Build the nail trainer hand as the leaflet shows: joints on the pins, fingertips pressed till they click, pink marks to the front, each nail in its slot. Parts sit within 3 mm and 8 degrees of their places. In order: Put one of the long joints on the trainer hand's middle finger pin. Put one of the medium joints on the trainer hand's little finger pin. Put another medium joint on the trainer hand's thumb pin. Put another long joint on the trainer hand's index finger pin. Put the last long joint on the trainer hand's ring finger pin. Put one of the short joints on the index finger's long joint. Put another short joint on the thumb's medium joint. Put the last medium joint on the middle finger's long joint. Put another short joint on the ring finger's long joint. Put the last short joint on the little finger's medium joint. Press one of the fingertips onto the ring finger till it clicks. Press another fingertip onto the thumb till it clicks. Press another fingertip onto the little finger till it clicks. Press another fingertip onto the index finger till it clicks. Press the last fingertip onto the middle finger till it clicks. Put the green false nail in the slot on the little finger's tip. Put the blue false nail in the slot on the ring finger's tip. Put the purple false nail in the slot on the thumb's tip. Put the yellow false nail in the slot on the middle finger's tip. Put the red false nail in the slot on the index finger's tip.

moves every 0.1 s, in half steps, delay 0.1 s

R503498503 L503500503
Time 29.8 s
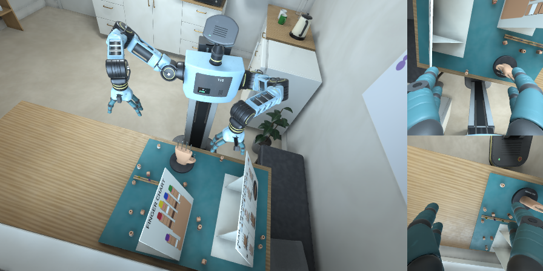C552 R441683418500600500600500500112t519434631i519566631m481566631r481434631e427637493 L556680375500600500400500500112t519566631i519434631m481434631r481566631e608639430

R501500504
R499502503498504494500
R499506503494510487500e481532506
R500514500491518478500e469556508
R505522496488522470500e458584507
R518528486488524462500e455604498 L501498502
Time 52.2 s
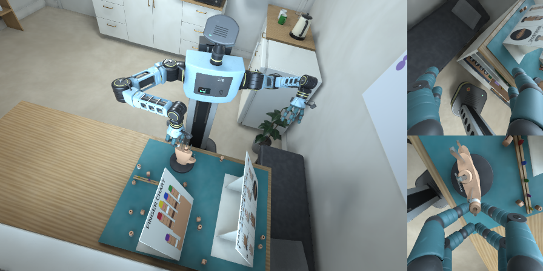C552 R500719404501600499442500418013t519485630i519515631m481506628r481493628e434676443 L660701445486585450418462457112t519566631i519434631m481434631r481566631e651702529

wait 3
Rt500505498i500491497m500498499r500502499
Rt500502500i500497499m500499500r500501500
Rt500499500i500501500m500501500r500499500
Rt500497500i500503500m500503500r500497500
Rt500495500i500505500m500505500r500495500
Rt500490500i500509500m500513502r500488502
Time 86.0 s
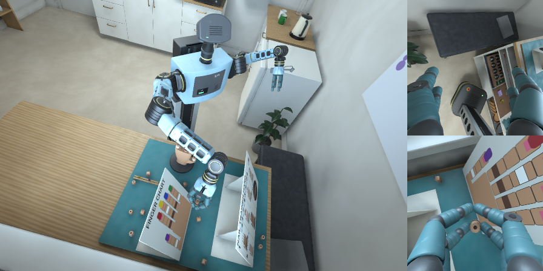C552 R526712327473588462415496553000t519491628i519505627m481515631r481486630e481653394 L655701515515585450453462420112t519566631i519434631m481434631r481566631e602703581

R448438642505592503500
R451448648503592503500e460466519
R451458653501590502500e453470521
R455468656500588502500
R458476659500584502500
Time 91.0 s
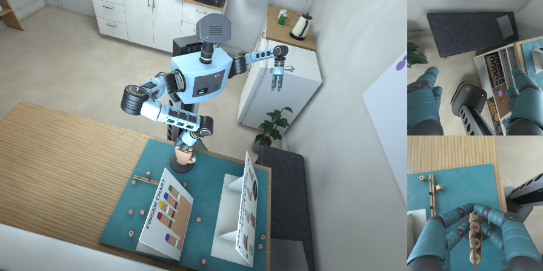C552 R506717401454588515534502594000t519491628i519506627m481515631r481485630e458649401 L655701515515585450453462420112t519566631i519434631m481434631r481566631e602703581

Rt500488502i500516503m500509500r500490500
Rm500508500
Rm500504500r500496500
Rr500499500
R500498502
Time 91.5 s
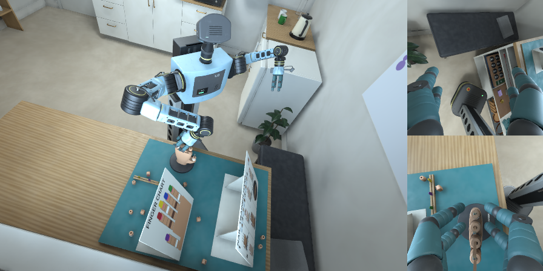C552 R506717401454588515534502594031t519476631i519523631m481524631r481476631e458649401 L655701515515585450453462420112t519566631i519434631m481434631r481566631e602703581

R498480501e500486506
R498454501
R497422495
R495400486499502498500
R490402467492508492500
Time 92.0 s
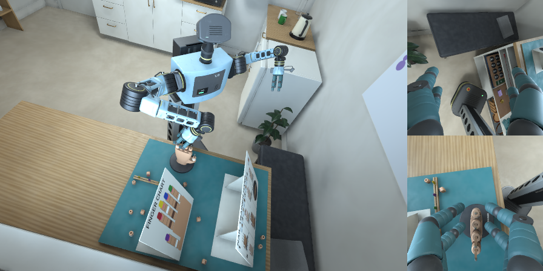C552 R506709400454588515534502594031t519476631i519524631m481524631r481476631e457646402 L655701515515585450453462420112t519566631i519434631m481434631r481566631e602703581

R483422446485512486500
R465460419476520480500
R445498400467526475500
R419532395462536472500
R399554401458542471500
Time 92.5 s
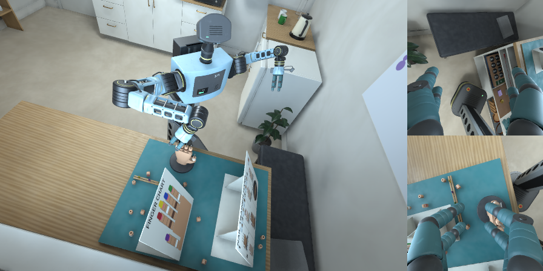C552 R500698385468595506547510588032t519476631i519524631m481524631r481476631e447648407 L655701515515585450453461420112t519566631i519434631m481434631r481566631e602703581

R384570413461548474500
R375580423467550477500
R370588433476554482500e429620569
R370594441485554484500e446592569
R373602448496554484500e462564563
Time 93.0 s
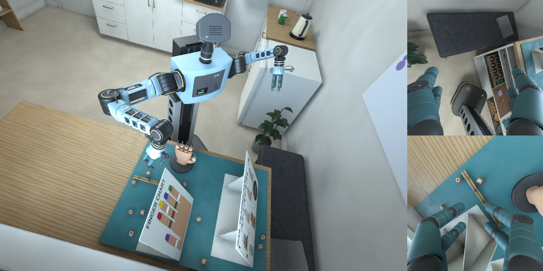C552 R476714367486599492576516563032t519476631i519524631m481524631r481476631e428673418 L654701515515585450453462420112t519566631i519434631m481434631r481566631e602702581

R382610454502550482500
R404610464506544483500
R428608476508536485500
R454590486507526489500
R475568494504518493500
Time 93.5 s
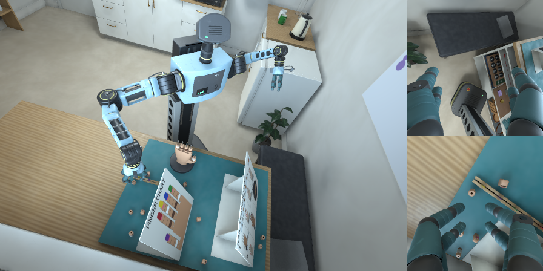C552 R456736359497600499594503535032t519476631i519524631m481524631r481476631e422682427 L654701515515585450453462420112t519566631i519434631m481434631r481566631e602703581

R490540498501512496500
R496520501499506498500
hold
hold
hold
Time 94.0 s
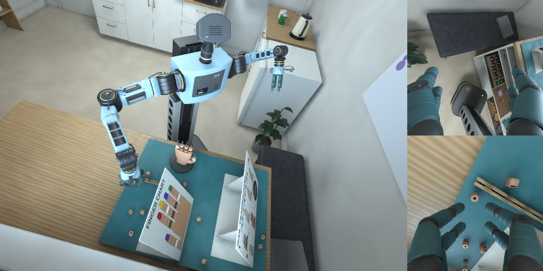C552 R454743358500600500596500529032t519476631i519524631m481524631r481476631e422682427 L655701515515585450453462420112t519566631i519434631m481434631r481566631e602703581

hold
hold
R502500500
hold
hold
R502498500
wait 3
R500516502
R498534501e502490492
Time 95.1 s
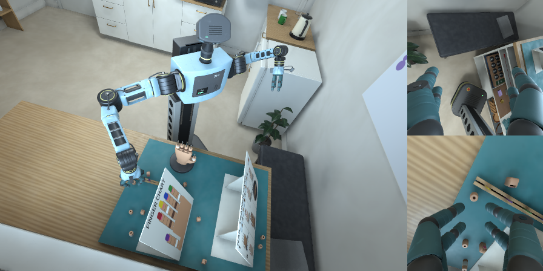C552 R454743358500600500596500529032t519476631i519524631m481524631r481476631e422682427 L654701515515585450453462420112t519566631i519434631m481434631r481566631e602703581

R498550501e502484490
R498556501e505486487
R500552502e505488489
R500542502
R500526502
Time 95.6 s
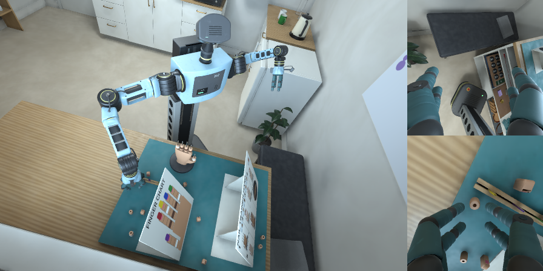C552 R454754358500600500596500529032t519476631i519524631m481524631r481476631e423680425 L655701515515585450453462420112t519566631i519434631m481434631r481566631e602703581

hold
hold
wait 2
Rt500512500i500488500m500488500r500511500
hold
Rt500506500i500494500m500494500r500506500
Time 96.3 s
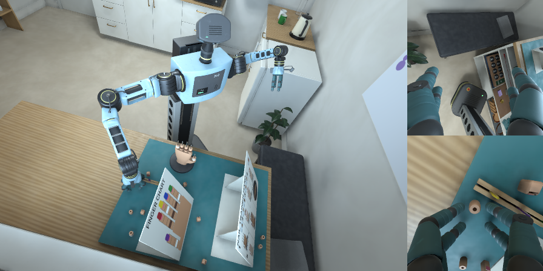C552 R454756358500600500596500529028t519478631i519522631m481523631r481477631e423679425 L654701515515585450453462420112t519566631i519434631m481434631r481566631e602703581

Rt500504498i500494498m500494498r500506498
Rt500506497i500489495m500491496r500509496
Rt500508497i500488495m500490496r500510496
R501486502500498500500i500487495r500508497
R505464503500494500500t500508497i500488496
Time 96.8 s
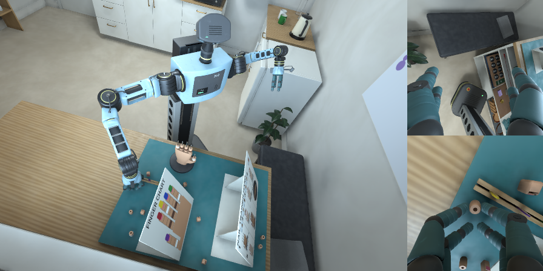C552 R454756358500600500596500529015t519485631i519516631m481509629r481491628e423679425 L654701515515585450453462420112t519566631i519434631m481434631r481566631e602703581

R518432509500488500500
R537402516500478500500
R561384528500468500500
R585376540502460500500
R603380549502456500500
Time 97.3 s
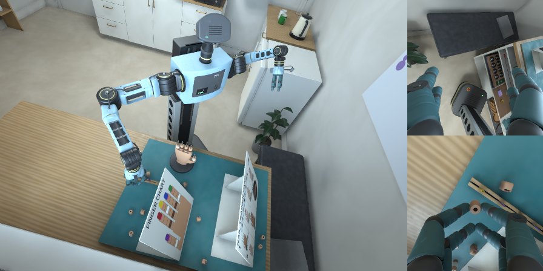C552 R459742360501600500592500539014t519485631i519516631m481507628r481493627e422679427 L654701515515585450453462420112t519566631i519434631m481434631r481566631e602702581

R616386554502452500500
R624392556502450500500
R628398557502450499500
R632402556502450499500
R634406556502450499500
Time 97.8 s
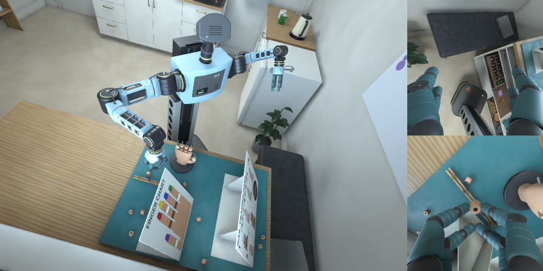C552 R483718371500600500574500567014t519485631i519516631m481507628r481493627e426675420 L655701515515585450453462420112t519566631i519434631m481434631r481566631e602702581

R638414559502450500500e571440429
R641426564502452500500e583432432
R633448570500458500500e584434443
R617476575500464498500
R590500570500474498500
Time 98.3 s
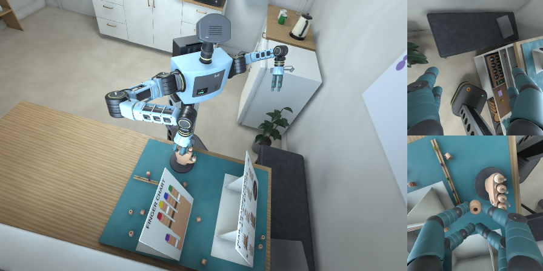C552 R512701383499600500546501589014t519485631i519516631m481507628r481493627e441662406 L655701515515585450453462420112t519566631i519434631m481434631r481566631e602703581

R558518556502482499500
R532520537
R514514518
R504506507501498496500
hold
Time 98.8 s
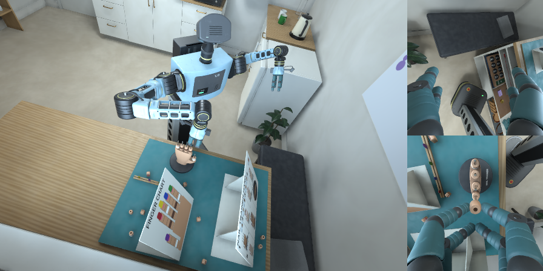C552 R525703394499600500535500594014t519485631i519516631m481507628r481493627e450658401 L655701515515585450453462420112t519566631i519434631m481434631r481566631e602703581

hold
hold
R500500502
hold
R498506501504500499500
R496514501506500500500
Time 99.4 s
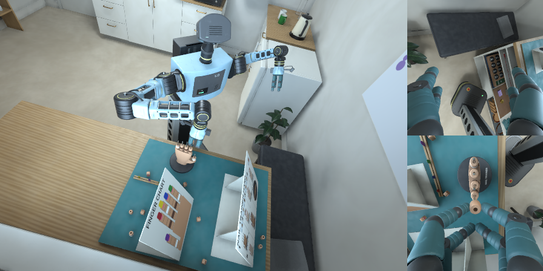C552 R525703394500600500534500594014t519485631i519516631m481507628r481493627e449658401 L655701515515585450453462420112t519566631i519434631m481434631r481566631e602703581

R494520499506500500500
R496524499
R498532501
R498538501
R498540501
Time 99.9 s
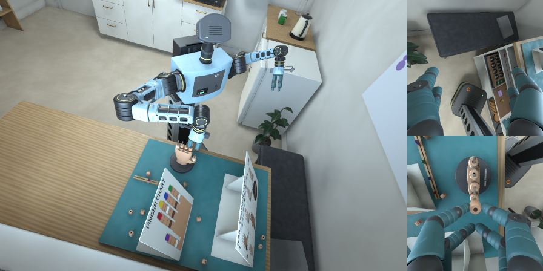C552 R524708394500600504534496594014t519485631i519516631m481507628r481493627e449660401 L655701515515585450453462420112t519566631i519434631m481434631r481566631e602703581

R498536501
R500524502
R500512502
Rt500507498i500487495
hold
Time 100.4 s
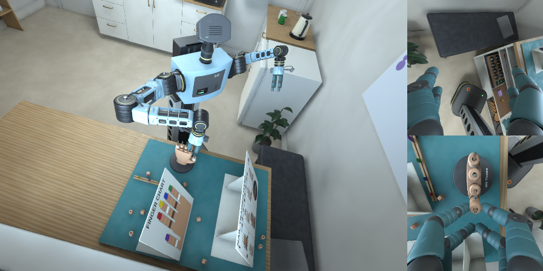C552 R524714394500600504534497594014t519485631i519516631m481507628r481493627e448662401 L655701515515585450453462420112t519566631i519434631m481434631r481566631e602703581

hold
Rt500504499i500494498m500499500r500501500
Rt500501500i500501500m500499500r500499500
Rt500498500i500503500m500502500r500498500
Rt500496500i500504500m500504500r500496500
Rt500491500i500508500m500512501r500490501
R498500501i500506500m500513502r500488502
Rt500495500m500512502r500489503
Rt500499500r500492502
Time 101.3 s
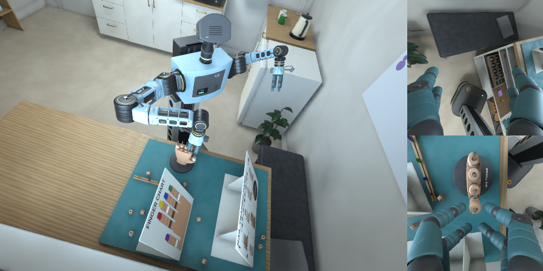C552 R525714394500600504534497594029t519477631i519523631m481516629r481485629e448662401 L655701515515585450453462420112t519566631i519434631m481434631r481566631e602703581

R498488501
R500466502500498500500m500503501r500497501
R494444500500492500500
R481430495500482500500
R454438486500470502500r500499500
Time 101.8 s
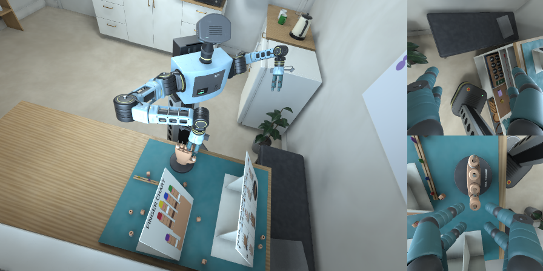C552 R524710394500600504533497594032t519476631i519524631m481523631r481477631e448661401 L655701515515585450453462420112t519566631i519434631m481434631r481566631e602703581

R422460472501460502500
R395490459501448502500
R377520449500438502500
R368542442500432502500
R368556436497426503500
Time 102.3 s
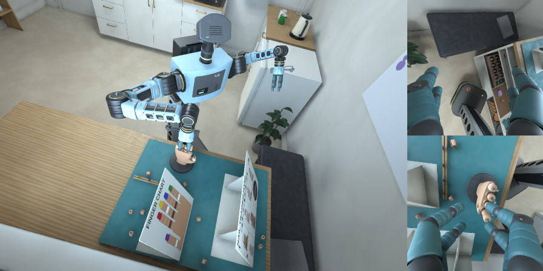C552 R509703388499600504503496600032t519476631i519524631m481524631r481476631e438665408 L655701515515585450453462420112t519566631i519434631m481434631r481566631e602703581

R374562427497424503500
R383562417497422503500
R397560402498422501500
R413558386498420501500
R428560375496422499500
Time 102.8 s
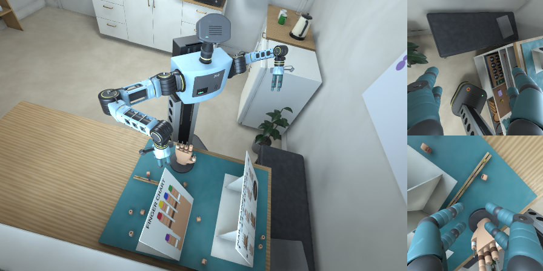C552 R483715371498600502450497587032t519476631i519524631m481524631r481476631e427673418 L655701515515585450453462420112t519566631i519434631m481434631r481566631e602703581

R437562371496424499500
R437568373497426497500e537490460
R429576381497430497500e542490457 Le498496501
R425580395496436499500
R427578414494446499500
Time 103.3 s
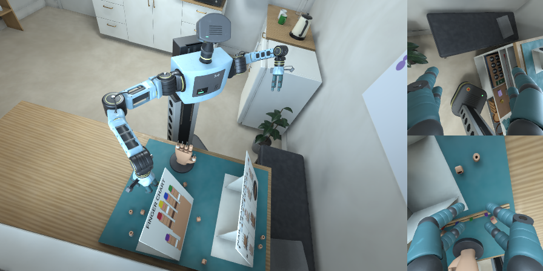C552 R470728345499600502412498548032t519476631i519524631m481524631r481476631e434672411 L655701515515585450453462420112t519566631i519434631m481434631r481566631e602702581

R440566435494462499500
R455554458496478501500
R471538474496490501500
hold
hold
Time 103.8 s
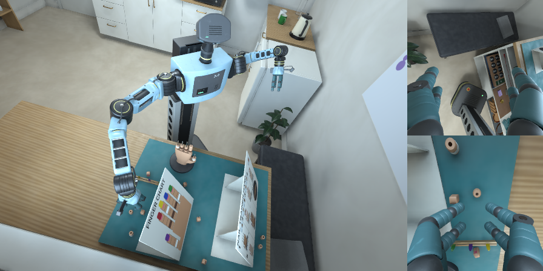C552 R458742331500600501403500523032t519476631i519524631m481524631r481476631e441673404 L655701514515585450453462420112t519566631i519434631m481434631r481566631e602702581

hold
hold
R500516502
R499534504
R499550504
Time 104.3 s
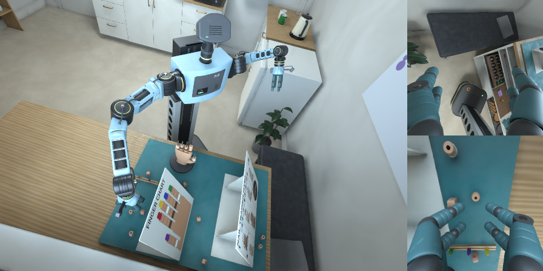C552 R457744331500600500403500523032t519476631i519524631m481524631r481476631e442674404 L655701515515585450453462420112t519566631i519434631m481434631r481566631e602702581

R497556503
R498552501
R500542502
R500526502
hold
